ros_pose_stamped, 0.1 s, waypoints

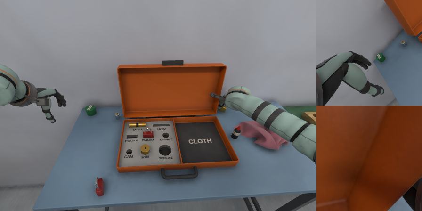R 706 -349 24, 30 15 -94, 76 -64 14, 26, tips 13 20 105, 18 57 106, 3 59 105. L 550 300 160, 6 0 -100, -100 1 -6, 60, tips 13 -3 105, 18 -76 106, 3 -76 106. Base. Camera 165 -6 493, 77 -6 -64, -6 -100 1
right_pose: {position: {x: 0.7061, y: -0.3493, z: 0.0239}, orientation: {x: -0.888, y: -0.426, z: -0.171, w: 0.005}}
right_gripper: {position: 0.0258}
right_thumb: {thumb_x: 0.0131, thumb_y: 0.0197, thumb_z: 0.1047}
right_index: {index_x: 0.0180, index_y: 0.0572, index_z: 0.1056}
right_middle: {middle_x: 0.0035, middle_y: 0.0589, middle_z: 0.1053}
left_pose: {position: {x: 0.5502, y: 0.3003, z: 0.1602}, orientation: {x: -0.705, y: 0.709, z: -0.021, w: 0.019}}
left_gripper: {position: 0.0600}
left_thumb: {thumb_x: 0.0125, thumb_y: -0.0032, thumb_z: 0.1047}
left_index: {index_x: 0.0180, index_y: -0.0759, index_z: 0.1057}
left_middle: {middle_x: 0.0034, middle_y: -0.0758, middle_z: 0.1057}
base: {forward: 0.0000, left: 0.0000, turn_left: 0.000}

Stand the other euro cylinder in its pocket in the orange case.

right_pose: {position: {x: 0.7055, y: -0.3493, z: 0.0242}, orientation: {x: -0.888, y: -0.426, z: -0.171, w: 0.005}}
right_gripper: {position: 0.0165}
right_thumb: {thumb_x: 0.0131, thumb_y: 0.0247, thumb_z: 0.1047}
right_index: {index_x: 0.0180, index_y: 0.0512, index_z: 0.1056}
right_middle: {middle_x: 0.0035, middle_y: 0.0538, middle_z: 0.1053}
left_pose: {position: {x: 0.5499, y: 0.3002, z: 0.1603}, orientation: {x: -0.705, y: 0.709, z: -0.019, w: 0.020}}
left_gripper: {position: 0.0596}
left_thumb: {thumb_x: 0.0126, thumb_y: -0.0042, thumb_z: 0.1047}
left_index: {index_x: 0.0180, index_y: -0.0761, index_z: 0.1057}
left_middle: {middle_x: 0.0033, middle_y: -0.0760, middle_z: 0.1057}
